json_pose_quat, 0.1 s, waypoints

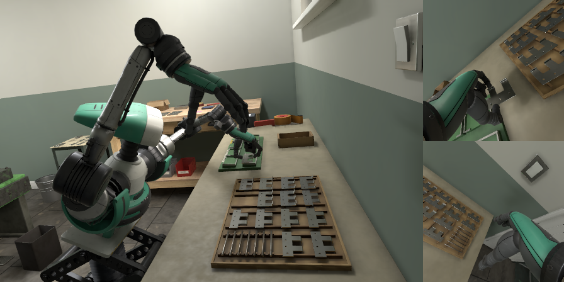R 554 -350 1174, -1 0 -100, 100 0 -1, 96, tips 15 -12 123, 21 106 124, 4 106 125, -13 107 122, -28 104 102. L 551 215 908, 3 -1 -100, -100 0 -3, 26, tips 16 -18 107, 17 -74 107, 6 -45 64, -10 -41 57, -22 -41 53. Base. Camera 685 -961 1304, -22 94 -25, 97 20 -13
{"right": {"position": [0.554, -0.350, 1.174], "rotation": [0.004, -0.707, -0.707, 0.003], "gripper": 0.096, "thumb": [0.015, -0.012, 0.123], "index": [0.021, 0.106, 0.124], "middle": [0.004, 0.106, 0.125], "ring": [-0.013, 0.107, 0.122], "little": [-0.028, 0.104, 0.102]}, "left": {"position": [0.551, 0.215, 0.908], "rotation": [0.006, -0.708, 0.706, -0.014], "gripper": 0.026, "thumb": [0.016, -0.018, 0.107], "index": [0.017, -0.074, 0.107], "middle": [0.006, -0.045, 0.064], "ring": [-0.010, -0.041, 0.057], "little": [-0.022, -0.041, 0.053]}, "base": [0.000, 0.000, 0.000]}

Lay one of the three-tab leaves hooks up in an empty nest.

{"right": {"position": [0.553, -0.350, 1.174], "rotation": [0.000, -0.707, -0.707, 0.000]}, "left": {"position": [0.551, 0.293, 0.908], "rotation": [0.014, -0.711, 0.703, -0.016], "gripper": 0.011, "thumb": [0.016, -0.021, 0.106], "index": [0.017, -0.070, 0.107], "ring": [-0.010, -0.040, 0.058], "little": [-0.021, -0.041, 0.053]}, "base": [0.000, 0.000, 0.001]}
